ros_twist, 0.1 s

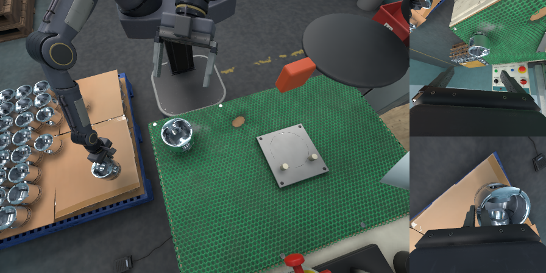R 457 -514 406, 10 -6 -99, 86 -50 12, 11. L 548 -94 941, 65 -42 -64, 54 84 0, 110. Camera 848 -126 1279, -38 10 -92, 30 95 -2

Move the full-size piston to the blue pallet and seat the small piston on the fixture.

right_twist: {linear: {x: 0.001, y: -0.001, z: -0.107}, angular: {x: 0.00, y: 0.00, z: 0.00}}
right_gripper: {position: 0.000}
left_twist: {linear: {x: -0.001, y: 0.007, z: -0.109}, angular: {x: 0.00, y: 0.00, z: 0.00}}
left_gripper: {position: 0.110}
